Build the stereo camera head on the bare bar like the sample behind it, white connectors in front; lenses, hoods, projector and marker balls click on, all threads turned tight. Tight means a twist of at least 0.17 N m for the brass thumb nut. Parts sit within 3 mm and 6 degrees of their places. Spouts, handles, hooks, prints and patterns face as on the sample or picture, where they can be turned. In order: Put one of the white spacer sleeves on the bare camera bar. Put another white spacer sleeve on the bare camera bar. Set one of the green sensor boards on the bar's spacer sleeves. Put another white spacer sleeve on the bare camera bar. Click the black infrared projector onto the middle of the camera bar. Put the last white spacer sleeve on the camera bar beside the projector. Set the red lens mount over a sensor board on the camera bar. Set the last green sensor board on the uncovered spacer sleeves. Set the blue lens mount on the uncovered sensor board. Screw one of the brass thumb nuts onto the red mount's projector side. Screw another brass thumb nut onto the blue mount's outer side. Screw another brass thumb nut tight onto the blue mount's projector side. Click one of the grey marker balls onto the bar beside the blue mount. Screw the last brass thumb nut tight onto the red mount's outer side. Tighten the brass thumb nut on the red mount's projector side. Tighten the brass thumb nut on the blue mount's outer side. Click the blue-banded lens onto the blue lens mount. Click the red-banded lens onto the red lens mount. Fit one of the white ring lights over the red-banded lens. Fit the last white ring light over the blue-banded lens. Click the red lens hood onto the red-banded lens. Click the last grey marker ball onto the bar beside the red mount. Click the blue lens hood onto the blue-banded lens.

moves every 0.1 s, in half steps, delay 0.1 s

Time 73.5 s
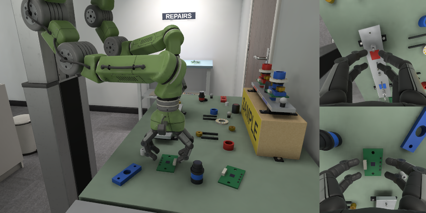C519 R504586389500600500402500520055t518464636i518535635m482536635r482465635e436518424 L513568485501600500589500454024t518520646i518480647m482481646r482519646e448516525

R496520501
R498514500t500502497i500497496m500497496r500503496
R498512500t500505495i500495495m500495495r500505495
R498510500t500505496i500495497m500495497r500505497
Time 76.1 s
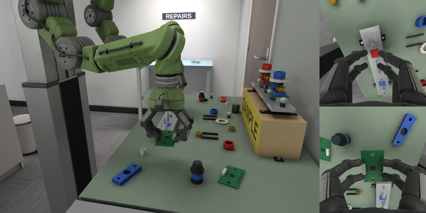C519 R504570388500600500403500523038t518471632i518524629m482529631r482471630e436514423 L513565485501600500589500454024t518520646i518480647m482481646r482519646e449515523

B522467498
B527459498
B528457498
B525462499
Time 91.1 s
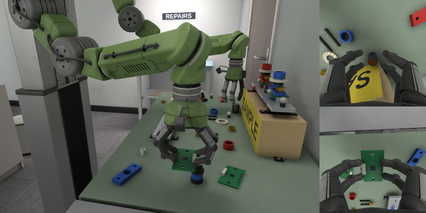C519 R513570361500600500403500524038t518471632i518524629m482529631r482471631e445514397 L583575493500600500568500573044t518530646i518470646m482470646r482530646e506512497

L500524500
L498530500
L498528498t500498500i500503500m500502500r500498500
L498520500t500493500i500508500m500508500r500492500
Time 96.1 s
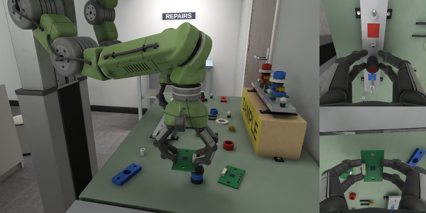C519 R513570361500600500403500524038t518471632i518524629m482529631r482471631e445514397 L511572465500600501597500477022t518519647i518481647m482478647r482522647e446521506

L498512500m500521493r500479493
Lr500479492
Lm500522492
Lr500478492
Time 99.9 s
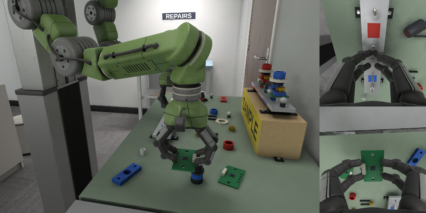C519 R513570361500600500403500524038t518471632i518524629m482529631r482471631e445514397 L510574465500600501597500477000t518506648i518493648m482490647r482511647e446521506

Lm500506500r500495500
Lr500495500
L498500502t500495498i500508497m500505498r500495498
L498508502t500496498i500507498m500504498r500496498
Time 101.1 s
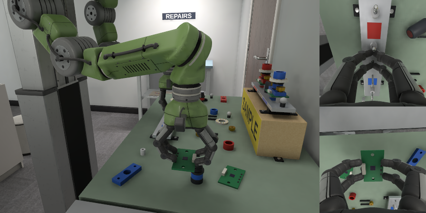C519 R513570361500600500403500524038t518471632i518524629m482529631r482471631e445514397 L510577465500600499597499478000t518505647i518493648m482495647r482507646e445522506

Li500506497
L496510501
L497516503
L495522503t500496497m500505498r500496499
L495526503i500506497
L495528503
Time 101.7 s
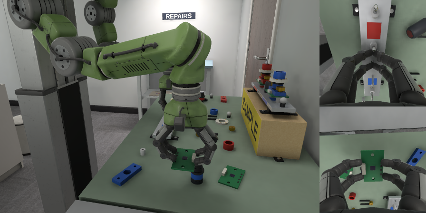C519 R513570362501600500403501524038t518471632i518524629m482529631r482471631e445514397 L510577465501600498597499478000t518505647i518493647m482494646r482507645e445522506

Lt500496498
hold
Lt500497498i500505498
hold
L495516503
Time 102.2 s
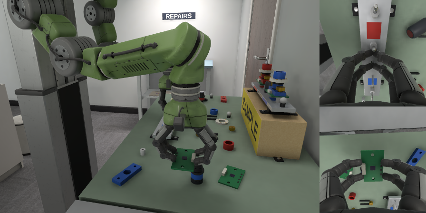C519 R513570362501600500403501524038t518471632i518524629m482529631r482471631e445514397 L510577465501600497597498477000t518506646i518493647m482494646r482507645e444522506

L496500501
L498486500
L500472500t500498499
L502464500t500500499i500502499m500503499r500497499
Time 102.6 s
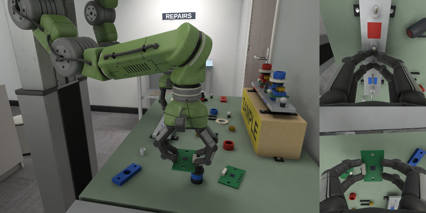C519 R513570361500600500403500524038t518471632i518524629m482529631r482471631e445514397 L510575465500600499597500477000t518506646i518493647m482495646r482507646e445522506

L500464498t500502499i500499499m500501499r500499499
L500468498t500509500i500491500m500493500r500506500
L500474500502498500500t500515500i500484500m500486500r500512500
L505484503502488500500t500518501i500481501m500482501r500517501
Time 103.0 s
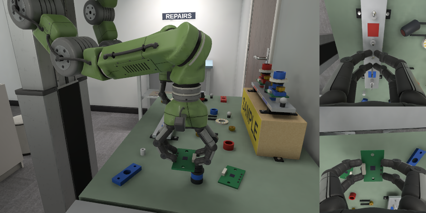C519 R513570361500600500403500524038t518471632i518524629m482529631r482471631e445514397 L510568465500600500597499478007t518512646i518489646m482491646r482510646e446520505

L510490506500474500500t500517500i500481500m500481500r500518500
L518494508500450500500t500511500i500488500r500513500
L527498510500428500500t500505500
L534500513500414500500i500498500
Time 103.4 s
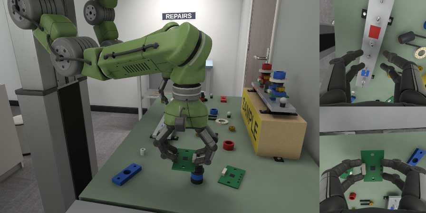C519 R513570361500600500403500524038t518471632i518524629m482529631r482471631e445514397 L514566466500600500600500505046t518531646i518469647m482472647r482529646e448520504

L536500514500408500500
L536498514500406500500i500501500
L536498514500404500500t500499500
L536500514500404500500
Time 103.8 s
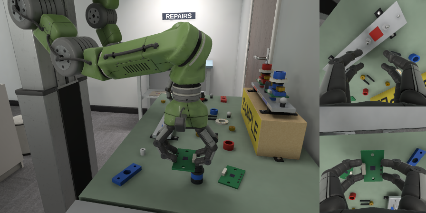C519 R513570361500600500403500524038t518471632i518524629m482529631r482471631e445514397 L523566469500600500568500573047t518532646i518469647m482470646r482530646e455523500

L537500516500404500500
L536502514500406498500
L536506514502406498500
L534526513502414500500
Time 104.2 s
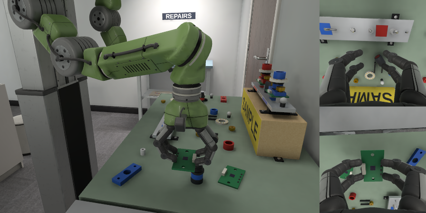C519 R513570361500600500403500524038t518471632i518524629m482529631r482471631e445514397 L531567472500600500505500600046t518531646i518469647m482470646r482530646e461526497

L529548512500424500500
L520552508500446500500
L509538504500470498500
L502520502500488498500
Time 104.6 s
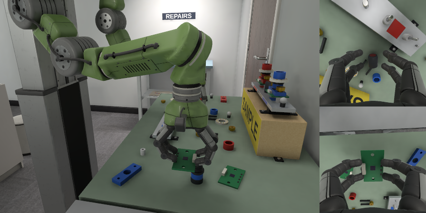C519 R513570361500600500403500524038t518471632i518524629m482529631r482471631e445514397 L536576474499600501466499594046t518531646i518469647m482470646r482530646e464529496

L498508502
hold
L498498500
hold
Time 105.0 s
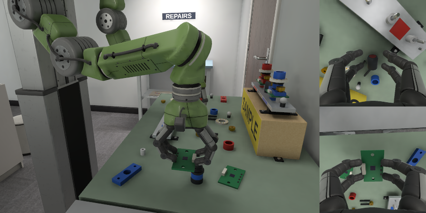C519 R513570361501600500403500524038t518471632i518524629m482529631r482471631e445514397 L536578474500600501463499593046t518531646i518469647m482470646r482530646e464529496

hold
hold
hold
L496506501
L497514503500502500500
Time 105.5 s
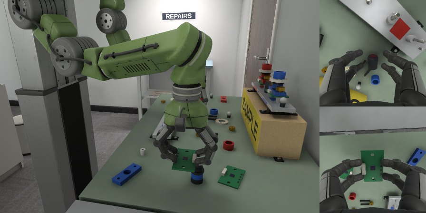C519 R513570361500600500403500524038t518471632i518524629m482529631r482471631e445514397 L536578474500600501463499593046t518531646i518469647m482470646r482530646e464529496

L497518503500504500500
L496518501500506498500
L496518501
L498520500t500498500i500503500m500503500r500497500
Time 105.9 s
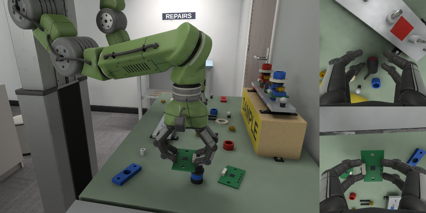C519 R513570361500600500403500524038t518471632i518524629m482529631r482471631e445514397 L535582474500600500466500594046t518531646i518469647m482470646r482530646e463530497

L498518500t500492500i500509500m500508500r500492500
L498514500t500497500i500502500m500501500r500499500
Lt500493499i500510498m500510498r500490498
Lt500498500i500503500m500502500r500498500
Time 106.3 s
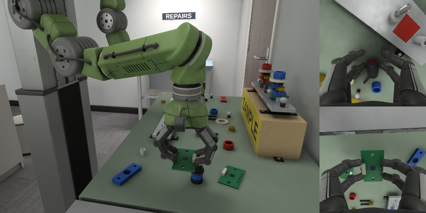C519 R513570361500600500403500524038t518471632i518524629m482529631r482471631e445514397 L535586474500600500466500594036t518526646i518474647m482474646r482526646e462530497

Lt500496500i500505500m500504500r500496500
Lt500497501m500498501r500502501
Lt500495499i500509498m500509498r500491498
Lt500487495i500520492m500522492r500478492
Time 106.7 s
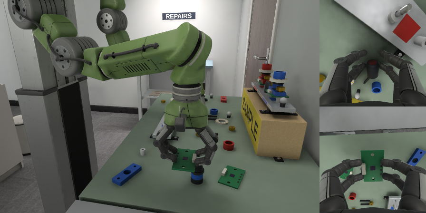C519 R513570361500600500403500524038t518471632i518524629m482529631r482471631e445514397 L535585474500600500466500594025t518521647i518480646m482476647r482524647e462530497

Lt500481491i500528486m500532486r500468486
Lt500487494i500518491m500528488r500472488
Lt500510505i500484507m500503501r500498501
L498496502r500497501
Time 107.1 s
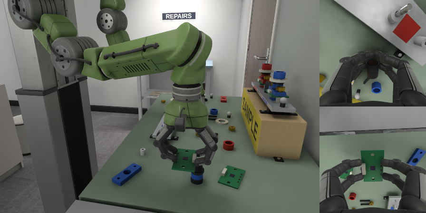C519 R513570361500600500403500524038t518471632i518524629m482529631r482471631e445514397 L535586474500600500466500594000t518510643i518496640m482477647r482522646e462530497

L498486502m500504500
L498472502m500506499r500495500
L501452504499504504500r500494499
L504440507498512509500m500507498r500493498
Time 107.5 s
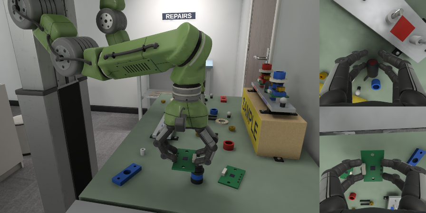C519 R513570361500600500403500524038t518471632i518524629m482529631r482471631e445514397 L535581474500600500466500594022t518519647i518481646m482477648r482523648e462530497

L512454518496530517500m500508498
L517478529494548528500r500492498
L523494536498560535500m500509497
L525500539501568541500m500510497r500491497
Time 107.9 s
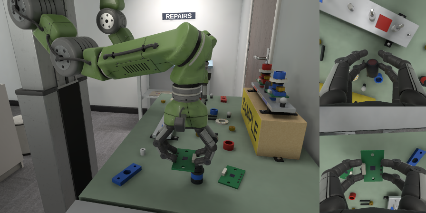C519 R513570361501600500403500524038t518471632i518524629m482529631r482471631e445514397 L538574480481598500498499600022t518519647i518481646m482477648r482523648e476524495

L525500539505572542500
L523500540511572541500m500511497r500490497
Re500502500 L521500538517572539500m500511496r500490497e586424470
L519502537523574538500m500512496r500489496
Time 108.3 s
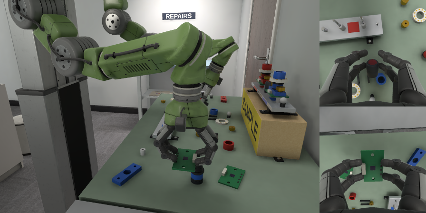C519 R513570361500600500403500524038t518471632i518524629m482529631r482471631e445514397 L543574489457587524548500588022t518519647i518481646m482477648r482523647e495508490

L517502537528574533500
L515506538531572530500m500513496r500488496
Re502502500 L517504537534572525500r500487496e516488462
L515504538537574520500m500514495e489510468
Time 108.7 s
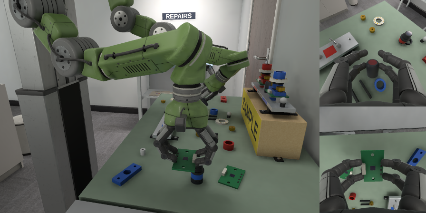C519 R513570361500600500403500524038t518471632i518524629m482529631r482471631e445514397 L548573498462568563586500551022t518519647i518481646m482478647r482522647e504502482

L513506538540574513500r500486496
L509508541543572509500m500515495
L511506541544572502500r500485496
L510506543543572498500m500515495r500485495
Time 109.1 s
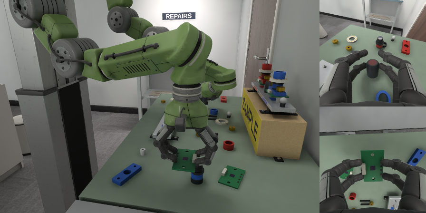C519 R513570361500600500403500523038t518471632i518524629m482529631r482471631e445515397 L552573506494545589600500507022t518519647i518481646m482478647r482522647e497507480

L509506539538566495500m500516495r500484495
L506506534533556492500
L503506524521538493500m500517494r500483495
L499506515511522495500
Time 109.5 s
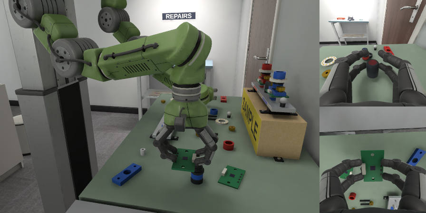C519 R513570361501600500403500524038t518471632i518524629m482529631r482471631e445515397 L556573513535521591593501464022t518519647i518481646m482478647r482522647e480516486

L497512507505510497500m500518494r500482494
L497520503
L498520500r500481494
L498518500m500519493
